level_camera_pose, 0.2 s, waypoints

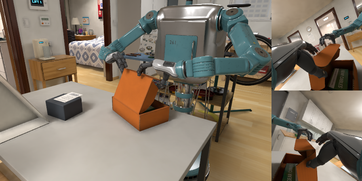R -50 213 871, 52 64 -57, 1 -67 -74, 79, tips 14 -1 124, 21 94 126, 4 94 125. L 61 219 750, -46 74 50, 81 58 -12, 81, tips 14 2 124, 21 -94 126, 4 -94 125. Base. Camera 415, 0 34 94, 100 -1 0
R487553468552564443501433426079t500500500i500500500m500500500 L515555437454574550581558488081t500500500i500500500m500500500 B500500500

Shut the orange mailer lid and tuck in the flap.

R489555467544576452507444418078t502501500m500500501 L514556438460581543585550484080t497499500m500501500
